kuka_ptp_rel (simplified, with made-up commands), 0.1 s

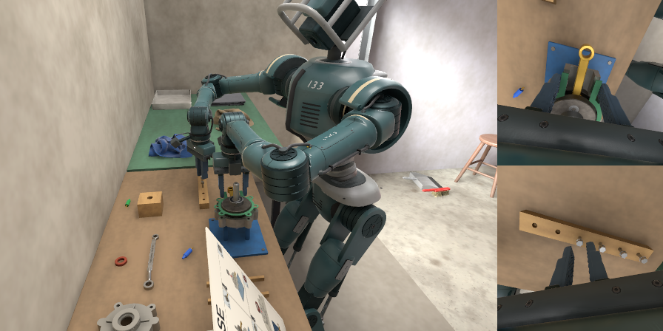R joints 74 52 -88 119 -104 85 50, 379 -190 77, -1 0 -100, 30 -95 0, 20. L joints 80 21 -90 116 -100 91 -7, 339 24 114, 0 1 -100, -98 20 0, 56. Torso joints 416. Base. Camera 606 782 598, -34 -83 -44, -93 37 2

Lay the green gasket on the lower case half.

L: PTP_REL {A1 -0.10, A2 -0.22, A3 -0.09, A4 -0.28, A5 -0.13, A6 -0.08, A7 -0.05}
L: GRIP(55.1)
